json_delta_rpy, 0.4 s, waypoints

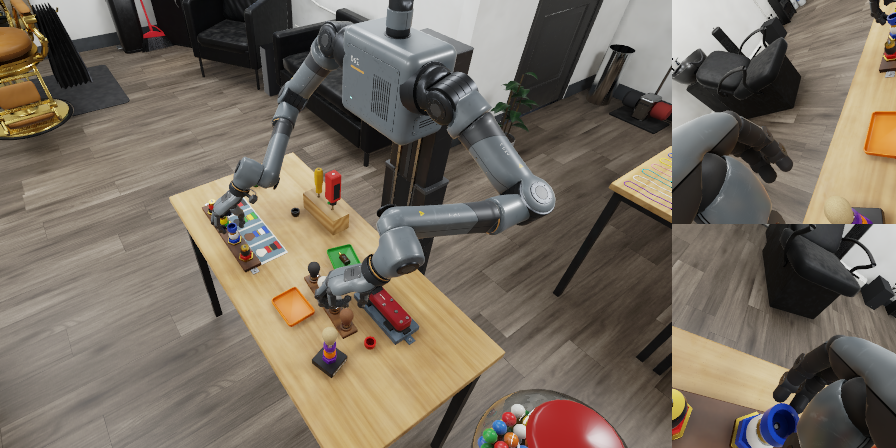R 512 -205 83, -10 3 -99, 93 -35 -11, 43, tips 17 17 124, 26 76 125, 6 76 124, -13 40 66. L 469 370 288, 0 0 -100, -76 65 0, 58, tips 17 -10 124, 27 -84 125, 6 -85 125, -13 -40 66. Base. Camera 813 811 1064, -42 -59 -69, -82 57 1

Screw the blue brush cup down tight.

{"right": {"position": {"x": 1.2, "y": 1.6, "z": 1.7}, "rotation": {"roll": 0.5, "pitch": -0.3, "yaw": 50.2}, "thumb": {"thumb_x": -0.1, "thumb_y": -0.5, "thumb_z": 0.0}, "index": {"index_x": 0.4, "index_y": -0.1, "index_z": 0.0}, "middle": {"middle_x": 0.0, "middle_y": -0.1, "middle_z": 0.0}, "ring": {"ring_x": -0.1, "ring_y": 0.0, "ring_z": 0.1}}, "left": {"position": {"x": 0.4, "y": 0.1, "z": -0.2}, "thumb": {"thumb_x": 0.0, "thumb_y": -0.1, "thumb_z": 0.0}, "index": {"index_x": 0.0, "index_y": -0.2, "index_z": 0.0}, "middle": {"middle_x": 0.0, "middle_y": -0.5, "middle_z": 0.1}, "ring": {"ring_x": -0.2, "ring_y": -0.4, "ring_z": -0.5}}}
